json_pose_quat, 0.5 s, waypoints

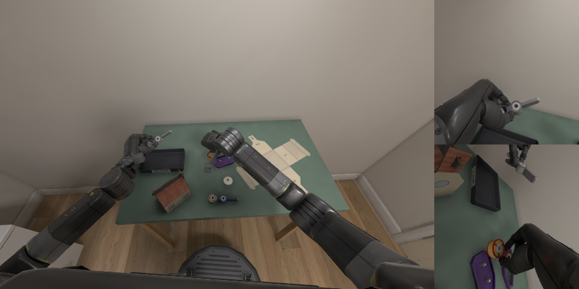R 511 42 875, 31 -21 -93, 56 83 0, 2, tips 15 32 124, 17 55 126, 6 45 65, -10 42 58, -22 41 52. L 485 280 952, 72 -39 -57, -66 -62 -42, 2, tips 16 -32 124, 16 -56 126, 6 -44 66, -10 -42 58, -21 -41 53. Base. Head 3 50. Camera 69 6 1453, 64 4 -77, 6 -100 0
{"right": {"position": [0.511, 0.042, 0.875], "rotation": [0.182, 0.287, 0.939, -0.056], "gripper": 0.002, "thumb": [0.015, 0.032, 0.124], "index": [0.017, 0.055, 0.126], "middle": [0.006, 0.045, 0.065], "ring": [-0.010, 0.042, 0.058], "little": [-0.022, 0.041, 0.052]}, "left": {"position": [0.485, 0.280, 0.952], "rotation": [0.010, -0.769, 0.438, -0.466], "gripper": 0.002, "thumb": [0.016, -0.032, 0.124], "index": [0.016, -0.056, 0.126], "middle": [0.006, -0.044, 0.066], "ring": [-0.010, -0.042, 0.058], "little": [-0.021, -0.041, 0.053]}, "base": [0.000, 0.000, 0.000], "head": [0.057, 0.876]}

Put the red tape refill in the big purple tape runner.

{"right": {"position": [0.513, 0.001, 0.858], "rotation": [0.165, 0.499, 0.845, -0.100], "gripper": 0.000, "thumb": [0.016, 0.043, 0.121], "index": [0.018, 0.045, 0.122], "middle": [0.006, 0.045, 0.063], "ring": [-0.010, 0.043, 0.056], "little": [-0.022, 0.041, 0.051]}, "left": {"gripper": 0.000, "thumb": [0.016, -0.037, 0.123], "index": [0.017, -0.051, 0.125]}}
